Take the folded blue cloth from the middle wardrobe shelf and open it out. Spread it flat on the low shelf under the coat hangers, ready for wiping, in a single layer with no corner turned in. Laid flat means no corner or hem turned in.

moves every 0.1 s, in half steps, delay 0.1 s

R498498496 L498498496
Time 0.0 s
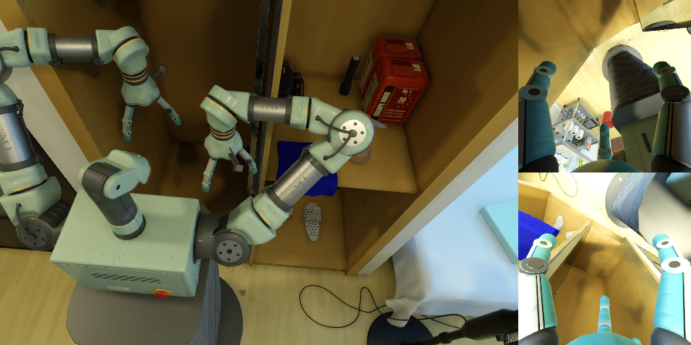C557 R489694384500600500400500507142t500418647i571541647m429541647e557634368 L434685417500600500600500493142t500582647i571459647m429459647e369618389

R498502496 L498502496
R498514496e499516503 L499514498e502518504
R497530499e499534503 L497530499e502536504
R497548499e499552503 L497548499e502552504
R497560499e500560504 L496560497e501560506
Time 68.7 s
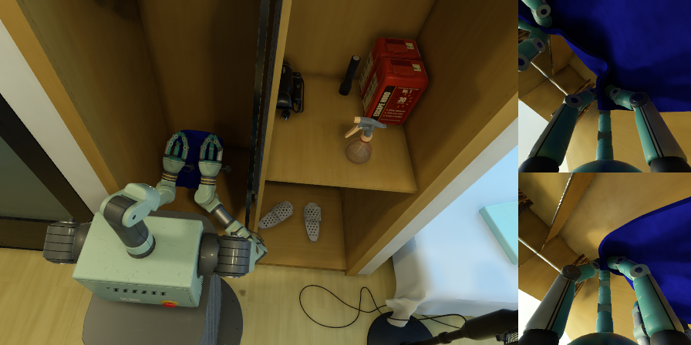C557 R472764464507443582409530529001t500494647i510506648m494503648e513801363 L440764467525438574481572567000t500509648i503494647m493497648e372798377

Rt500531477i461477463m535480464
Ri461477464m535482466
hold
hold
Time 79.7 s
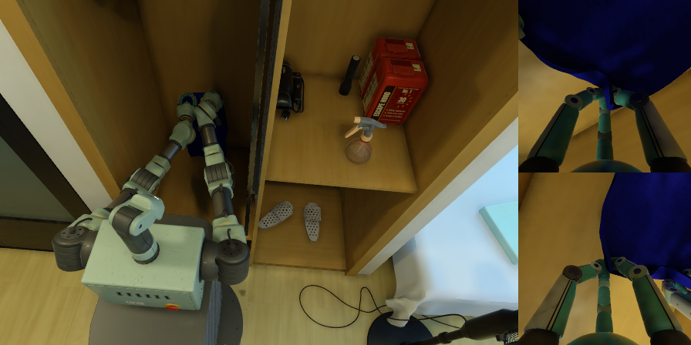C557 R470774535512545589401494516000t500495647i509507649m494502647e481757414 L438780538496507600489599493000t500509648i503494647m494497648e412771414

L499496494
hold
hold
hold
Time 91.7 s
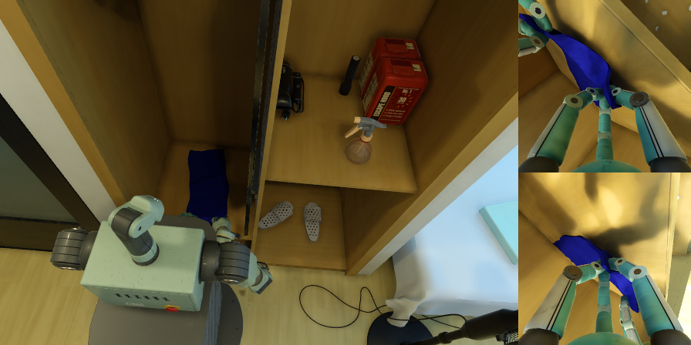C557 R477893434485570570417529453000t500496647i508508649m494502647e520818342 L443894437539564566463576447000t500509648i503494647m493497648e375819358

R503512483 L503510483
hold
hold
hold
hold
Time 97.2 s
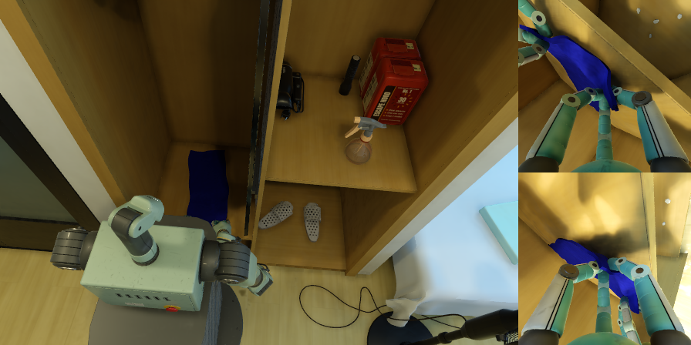C557 R477895432484571569417529452006t500489645i510507646m491504645e520818341 L443895434540566563460575447006t500513646i507494645m491495645e373818359

R504498489499498498500t500493501i507504501m492505502 L497498488500504500500t500506500i509496501m492495501
R509498481497496499500t500497500i504502500m496502501 L494498477501510502500i504498501m496498501
R513496467496494497500i503502500 L488498459503516501500t500503500
R516490459496492497500 L485490449503520501500i501499500
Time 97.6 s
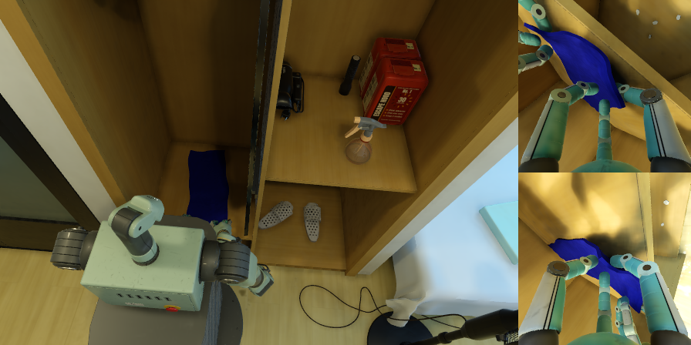C557 R478895430484571568418529450025t500479647i518510646m482510647e523818340 L442895432542566562458575449025t500521646i518490647m482490646e370818359

R513470457497496499500 L481472449503520501500
R507446464496500502500 L478446462504514498500e422474512
R497420475498508505500 L476420478505508496500e418466523
R491404486500514509500 L477404493506502493500
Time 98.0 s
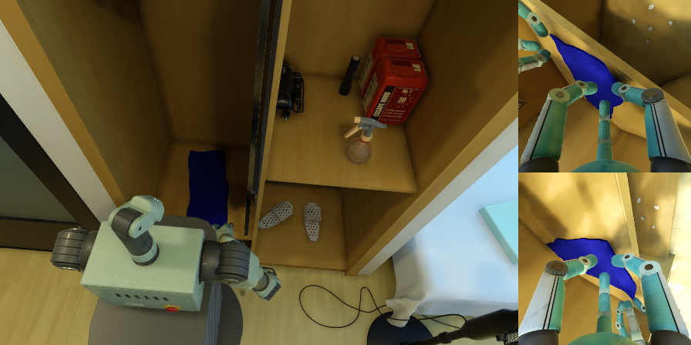C557 R480889424483573566419528448026t500479647i518510646m482510647e530816334 L440889424548565559453576455026t500521646i518490646m482490647e358814359

R488394492501518511500 L477394502506498493500
R489392494501520511500 L478394504506496493500
R491408495500516509500 L481408502
R491430495499512507500 L487432500503498496500
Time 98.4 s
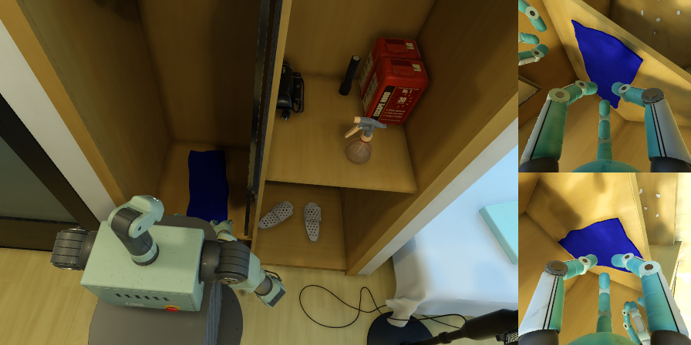C557 R478872422486572568413523457026t500479647i518510646m482510647e531816329 L436872424550561561456579457026t500521646i518490646m482490647e346808362

R495460498500508504500 L491460500
hold
L500492500
hold
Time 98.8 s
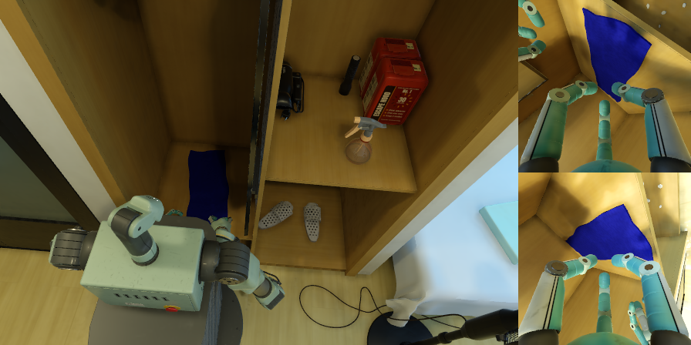C557 R477865422487572568410520461026t500479647i518510646m482510647e530816328 L434865424550560562457580457026t500521646i518490646m482490647e344806363

hold
hold
hold
hold
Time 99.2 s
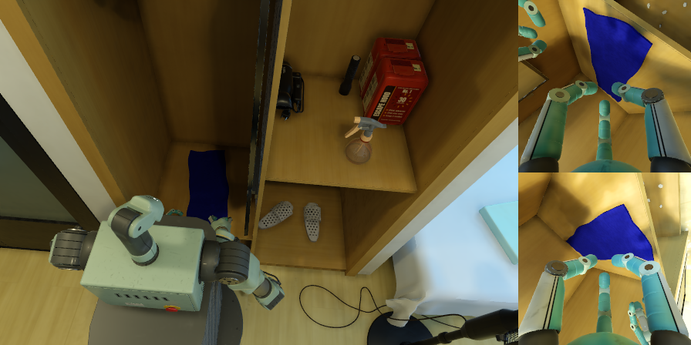C557 R477865422487572568410520461026t500479647i518510646m482510647e530816328 L434865425550560562457580457026t500521646i518490646m482490647e344806363

hold
hold
hold
hold
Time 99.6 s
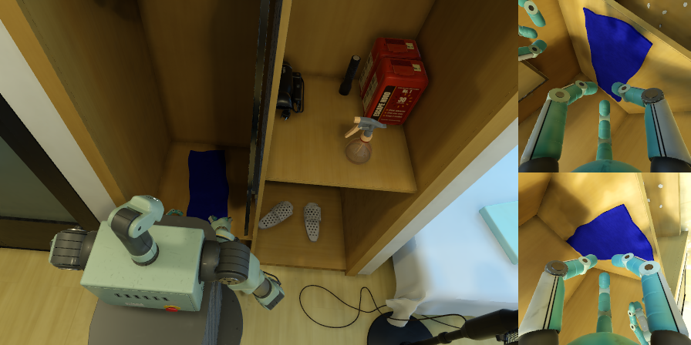C557 R477865422487572568410520461026t500479647i518510646m482510647e530816328 L434865425550560562457580457026t500521646i518490646m482490647e344806363

done
